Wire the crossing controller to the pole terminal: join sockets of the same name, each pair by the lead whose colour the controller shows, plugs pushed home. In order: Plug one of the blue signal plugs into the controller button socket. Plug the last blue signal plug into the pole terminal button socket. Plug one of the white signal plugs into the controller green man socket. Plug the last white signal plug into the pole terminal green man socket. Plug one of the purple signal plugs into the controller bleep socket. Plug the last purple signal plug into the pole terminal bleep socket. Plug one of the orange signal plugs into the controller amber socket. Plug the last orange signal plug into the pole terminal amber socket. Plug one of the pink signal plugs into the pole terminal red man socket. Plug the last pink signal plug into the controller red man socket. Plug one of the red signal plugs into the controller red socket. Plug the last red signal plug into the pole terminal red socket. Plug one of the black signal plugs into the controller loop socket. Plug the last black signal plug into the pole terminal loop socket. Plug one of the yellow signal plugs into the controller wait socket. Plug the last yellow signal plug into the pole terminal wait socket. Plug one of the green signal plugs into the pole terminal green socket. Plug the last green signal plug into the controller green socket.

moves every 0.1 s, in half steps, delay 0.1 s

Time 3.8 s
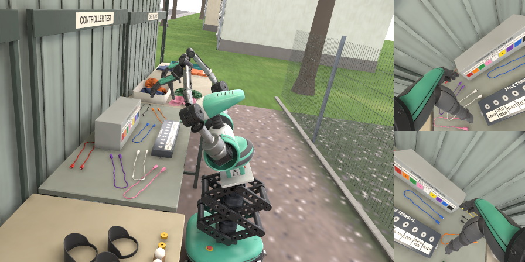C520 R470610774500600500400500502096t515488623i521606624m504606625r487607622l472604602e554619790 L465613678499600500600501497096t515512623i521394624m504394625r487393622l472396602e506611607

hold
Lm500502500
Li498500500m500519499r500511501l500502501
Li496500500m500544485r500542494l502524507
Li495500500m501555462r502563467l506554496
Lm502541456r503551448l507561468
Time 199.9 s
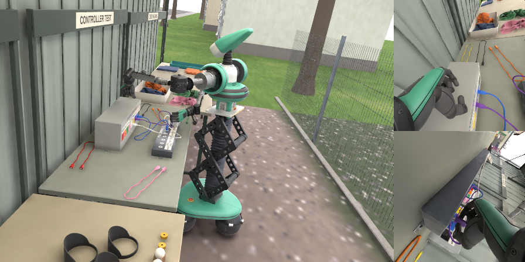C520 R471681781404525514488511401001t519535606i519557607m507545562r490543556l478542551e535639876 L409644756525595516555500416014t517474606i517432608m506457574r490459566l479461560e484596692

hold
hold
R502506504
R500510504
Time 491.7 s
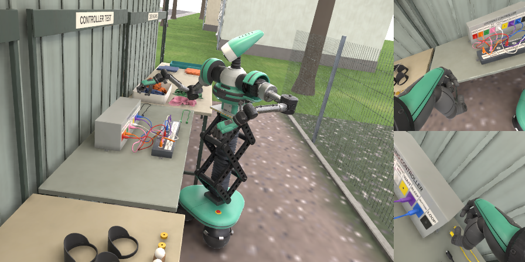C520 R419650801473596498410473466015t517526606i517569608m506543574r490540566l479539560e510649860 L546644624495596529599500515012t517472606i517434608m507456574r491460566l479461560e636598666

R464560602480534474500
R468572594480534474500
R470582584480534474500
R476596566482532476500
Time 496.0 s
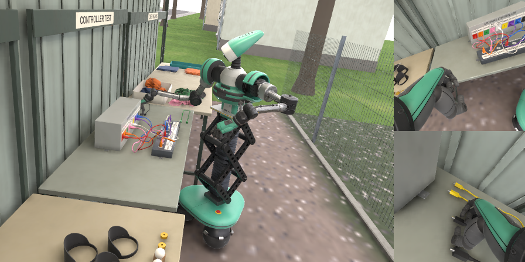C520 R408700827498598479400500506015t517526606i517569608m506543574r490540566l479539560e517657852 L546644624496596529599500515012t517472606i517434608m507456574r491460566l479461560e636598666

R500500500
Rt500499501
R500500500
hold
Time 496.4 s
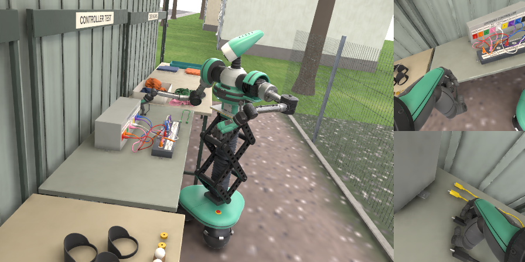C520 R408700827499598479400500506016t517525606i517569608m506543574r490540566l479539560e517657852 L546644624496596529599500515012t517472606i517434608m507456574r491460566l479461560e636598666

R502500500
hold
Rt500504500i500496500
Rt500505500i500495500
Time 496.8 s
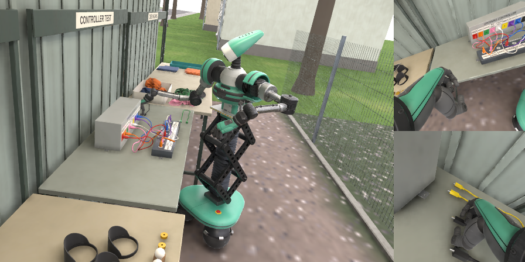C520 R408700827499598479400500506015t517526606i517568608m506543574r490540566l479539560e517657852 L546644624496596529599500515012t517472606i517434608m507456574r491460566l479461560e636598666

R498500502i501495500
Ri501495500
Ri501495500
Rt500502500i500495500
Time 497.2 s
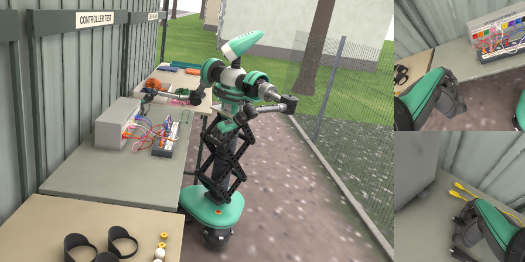C520 R408700828499598479400500506008t517530606i518562608m506543574r490540566l479539560e517657852 L546644624496596529599500515012t517472606i517434608m507456574r491460566l479461560e636598666

Rt500503500i500495500
Rt500501499i500498499
Rt501511495i502490494m500500498r500500498l500501498
R500502500t502520489i504482487m500500497r500500497l500500497
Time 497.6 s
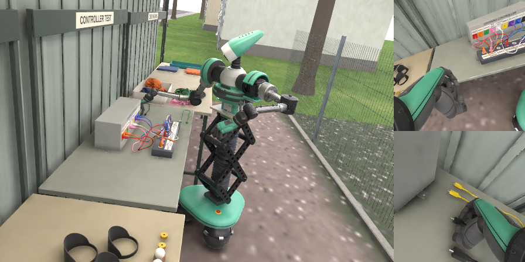C520 R408700828499598479400500506005t517531606i518559607m507543574r490540566l479539559e517657852 L546644624496596529599500515012t517472606i517434608m507456574r491460566l479461560e636598666

Rt503524485i505479484m500500497r500500497l501500497
Rt503523486i504480487m500500497r500500497l501500497
Rt504524486i505478486m500500497r500500497
R500496500m500500497r500500497l500500498
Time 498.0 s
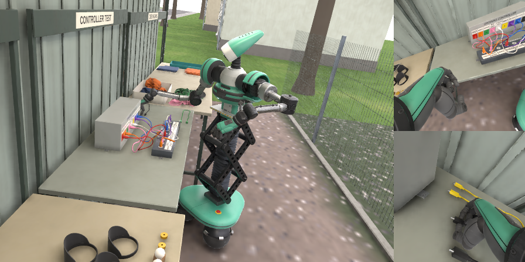C520 R408700828499598479400500506002t518534605i519558606m507543570r490540562l479539556e517657852 L546644624496596529599500515012t517472606i517434608m507456574r491460566l479461560e636598666

R500488500m500500497r500500497l500500498
R502472498t503524484i505478485m500500497l500500498
R504450494500502500500m500500497r500501497l500501498
R508430486500506500500
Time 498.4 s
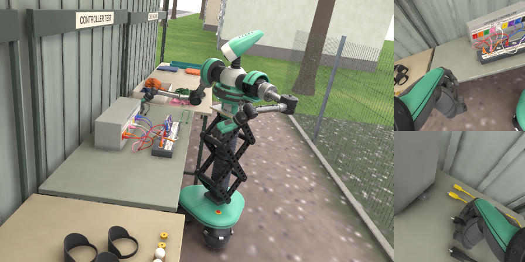C520 R409694827498598479400500507001t517534606i519557607m507544566r491540559l479540553e517657853 L546644624496596529599500515012t517472606i517434608m507456574r491460566l479461560e636598666

R516416472500512500500i505478484m500501498l500501498
R522412460500518498500m500501498r499501499
R522418460500518498500
R518434466500514498500
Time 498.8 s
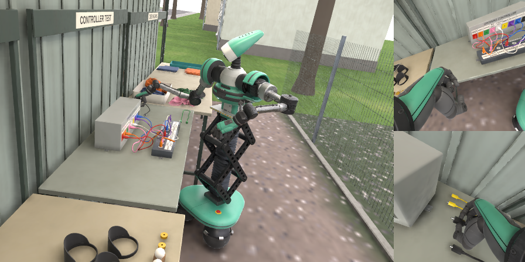C520 R412677820497598479401500517002t517534606i519557607m507545563r490541557l478541551e515657851 L546644624496596529599500515012t517472606i517434608m507456574r491460566l479461560e636598666

R512454478500510498500r500501499l500501499
R506472488
R502488494
R500496498498500500500
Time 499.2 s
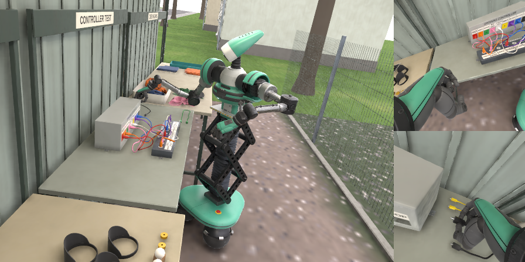C520 R414670817496598480402501522002t517534606i519557607m507545563r490542556l478542551e513657850 L546644624496596529599500515012t517472606i517434608m507456574r491460566l479461560e636598666

hold
hold
hold
B498506494
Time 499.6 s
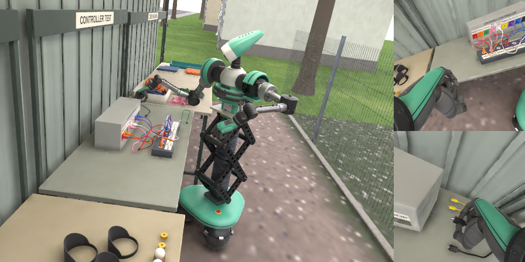C520 R414670817496598479402501522002t517534606i519557607m507545563r490542556l478542550e513657850 L546644624496596529599500515012t517472606i517434608m507456574r491460566l479461560e636598666

B495515483
R504498498 B492527471
B489534463
B488538460
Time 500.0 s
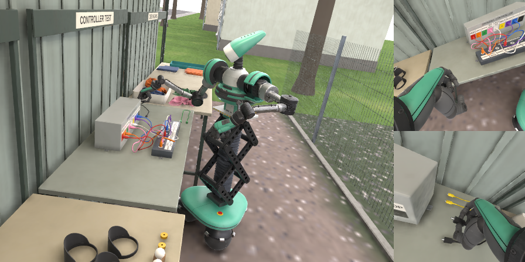C520 R422671823496598479404502527002t517534606i519557607m507545563r490542556l478542550e521657850 L542644623498596529600500510012t517472606i517434608m507456574r491460566l479461560e635598660

B489535463
B492527471
B495515482
hold
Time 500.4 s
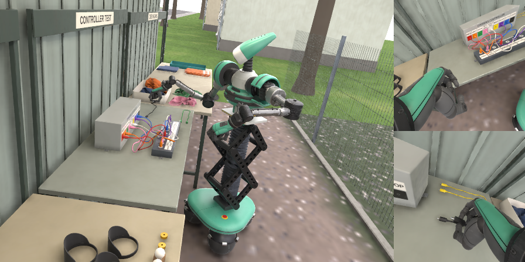C520 R440670828493598480407500536002t517534606i519557607m507545563r490542556l478542550e541657846 L540644617500596530600500500012t517472606i517434608m507456574r491460566l479461560e635598646

hold
hold
hold
hold
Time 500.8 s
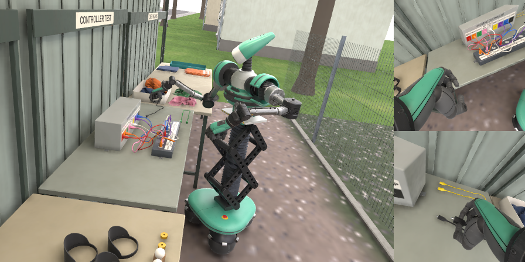C520 R439671830493598480407501537002t517534606i519557607m507545563r490542556l478542550e543657846 L538644619500596529600500499012t517472606i517434608m507456574r491460566l479461560e634598645

hold
hold
R499500494500506500500
R501496482500514498500
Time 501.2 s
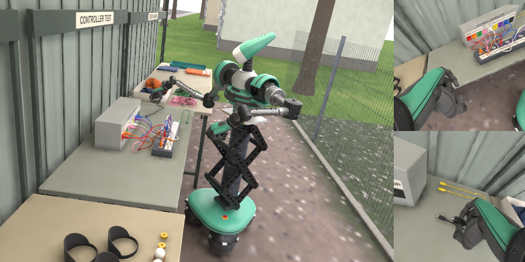C520 R440670829493598480407501537002t517534606i519557607m507545563r490542556l478542550e543657846 L539644618500596529600500499012t517472606i517434608m507456574r491460566l479461560e634598645

R503490459499526496500
R503484443499538496500
R505482428499548496500
R505482420497554496500
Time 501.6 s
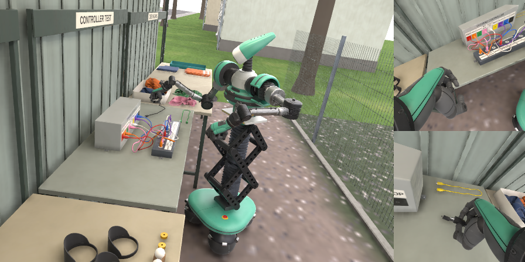C520 R441668818490598481420504560002t517534606i519557607m507545563r490542556l478542550e537659838 L539644618500596529600500499012t517472606i517434608m507456574r491460566l479461560e634598645

R505480418497556494500
R503480420497554494500
R503482429499548496500
R502484439499542496500e465492419
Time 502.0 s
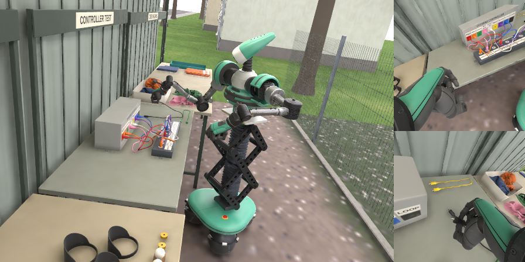C520 R441664804487598484446507584002t517534606i519557607m507545563r490542556l478542550e529659826 L539644618500596529600500499012t517472606i517434608m507456574r491460566l479461560e634598645

R503488445499540496500e489498372
R507504440497544494500e507494343
R512524435499550494500e515482354
R512546439499554494500e512476389
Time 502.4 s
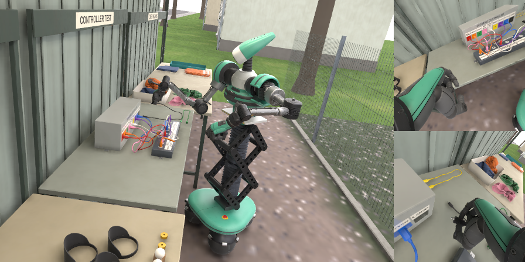C520 R442664792486598486474510596002t517534606i519557607m507545563r490542556l478542550e525658801 L539644618500596529600500499012t517472606i517434608m507456574r491460566l479461560e634598645

R510562448499552494500e508476424
R500576462499542496500t504524483i505478485r500501500e495484466
R488572476500528498500e482490501
R479550493500514498500e473492521
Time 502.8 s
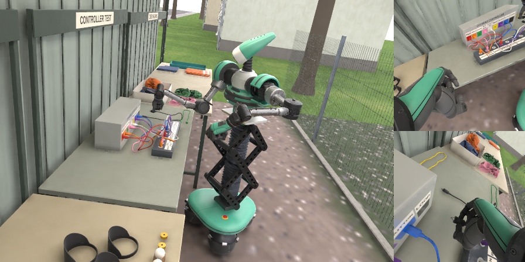C520 R443679781485599492510510599002t517534606i518557607m507545563r490543556l478542550e525653785 L539644618500596529600500499012t517472606i517434608m507456574r491460566l479461560e634599645

R476522500e471490521
R484504503e482494513
R494500501
hold
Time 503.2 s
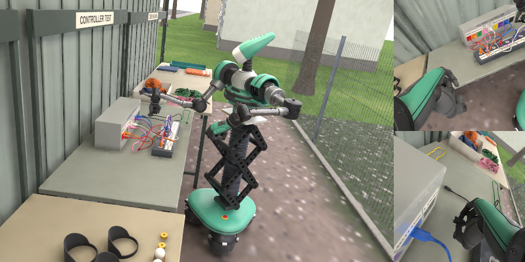C520 R439682781486599492512510599002t517535606i518557607m507545563r490543556l478542550e522652788 L539644618500596529600500499012t517472606i517434608m507456574r491460566l479461560e634599645

hold
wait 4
R500498502
hold
hold
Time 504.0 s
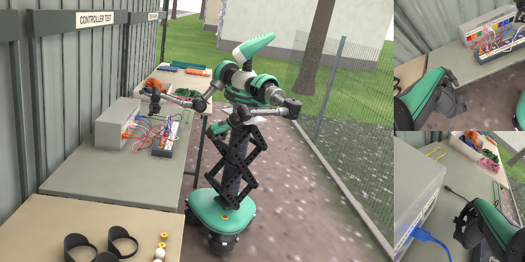C520 R439682781486599491512510599002t517535606i518557607m507545563r490543556l478542550e522652788 L539644618500596529600500499012t517472606i517434608m507456574r491460566l479461560e634599645

R498500500
R488502500500502502500
R478504502499502504500
R468504501499502506500
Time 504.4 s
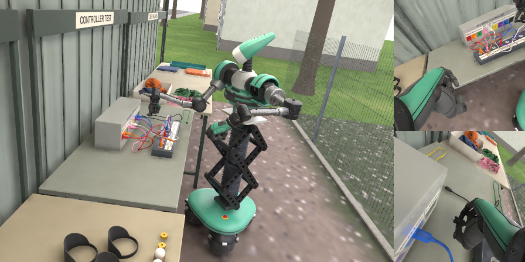C520 R437682781485598492512510599002t517535606i518557607m507545563r490543556l478542550e521651788 L539644618500596529600500499012t517472606i517434608m507456574r491460566l479461560e634599645

R464504502499502506500
R468500501
R478500502500500502500
R488500502500500502500
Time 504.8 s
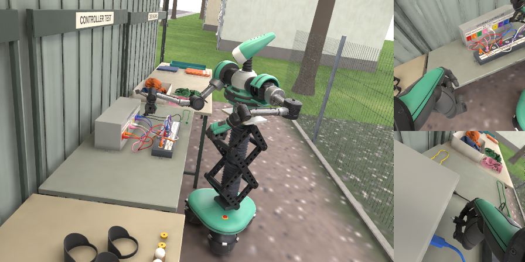C520 R430683782482598491513511599002t517535606i518557607m507545563r490543556l478542550e516647787 L539644618500596529600500499012t517472606i517434608m507456574r491460566l479461560e634599645

hold
hold
hold
R494498501
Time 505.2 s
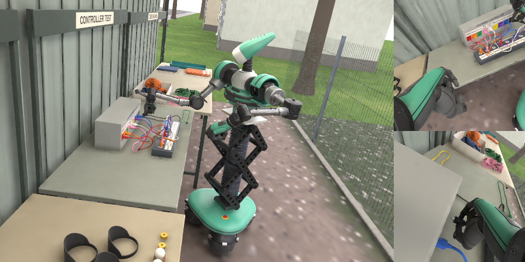C520 R430683782481598491513511599002t517535606i518557607m507545563r490543556l478542550e516647788 L539644618500596529600500499012t517472606i517434608m507456574r491460566l479461560e634599645

R490498500
R484496501
R482498501
R482498503
